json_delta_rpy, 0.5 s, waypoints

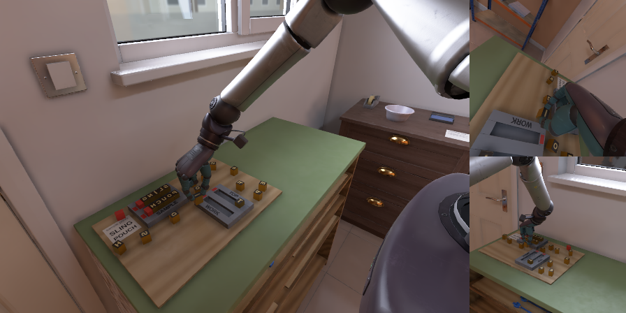R 576 51 941, 0 -1 -100, 12 99 -1, 8, tips 15 30 124, 15 62 125, 7 45 63, -10 42 56, -22 42 51. Base. Camera 140 307 1361, 63 -57 -52, -68 -73 -2

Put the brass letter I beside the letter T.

{"arm": {"position": {"x": -47.5, "y": -92.4, "z": 0.0}, "rotation": {"roll": 0.1, "pitch": 0.4, "yaw": 11.2}, "grip": 0.00, "thumb": {"thumb_x": 1.8, "thumb_y": 16.0, "thumb_z": -4.8}, "index": {"index_x": 2.5, "index_y": -15.6, "index_z": -5.2}, "middle": {"middle_x": 0.0, "middle_y": 0.1, "middle_z": -0.1}, "ring": {"ring_x": -0.3, "ring_y": 0.3, "ring_z": -0.4}, "little": {"little_x": 0.4, "little_y": 0.0, "little_z": 0.0}}, "base": {"forward": -0.3, "left": 0.2, "turn_left": 0.0}}
